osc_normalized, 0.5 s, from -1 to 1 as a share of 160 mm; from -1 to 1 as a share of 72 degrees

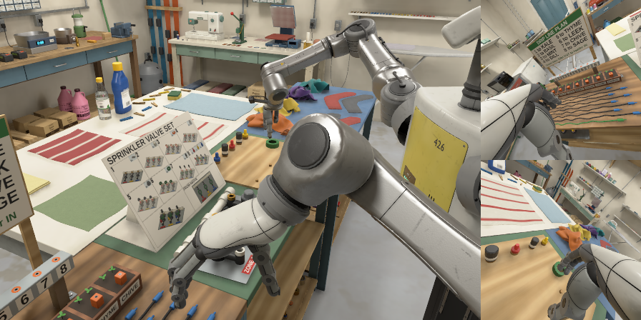R 393 -690 976, -1 1 -100, -6 -100 -1, 68, tips 12 9 134, 26 93 136, 7 93 135, -11 44 71. L 560 333 1179, 0 0 -100, -100 0 0, 104, tips 9 10 133, 25 -112 135, 7 -113 135, -11 -113 131. Base. Camera 560 716 1567, -4 -89 -46, -100 4 1

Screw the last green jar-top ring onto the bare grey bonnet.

[-0.192, -0.620, -0.158, -0.001, 0.001, 0.268, -0.30, 0.000, 0.000, 0.000, 0.000, 0.000, 0.000, 0.000, 0.000, 0.000, 0.000, 0.000, 0.000, 0.000, -0.002, 0.000, 0.000, 0.000, 0.000, -1.00, 0.000, 0.000, 0.000, 0.000, 0.000, 0.000, 0.000, 0.000, 0.000, 0.000, 0.000, 0.000, 0.000, 0.000, 0.000]
